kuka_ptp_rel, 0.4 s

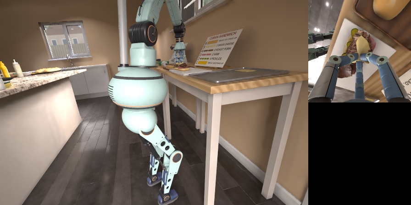R joints -29 23 109 -5 42 50, 397 228 961, 0 0 -100, 96 -30 0, 4, tips 0 -12 145, 8 4 144, -9 4 144. Torso joints 290. Base. Camera -360 -747 1028, 42 85 -32, 88 -46 -9

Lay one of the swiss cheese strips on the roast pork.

GRIP(46.0)
SET_thumb({thumb_x 0.0, thumb_y -29.4, thumb_z 6.7})
SET_index({index_x 30.4, index_y 17.6, index_z 9.7})
SET_middle({middle_x -30.3, middle_y 17.7, middle_z 9.6})
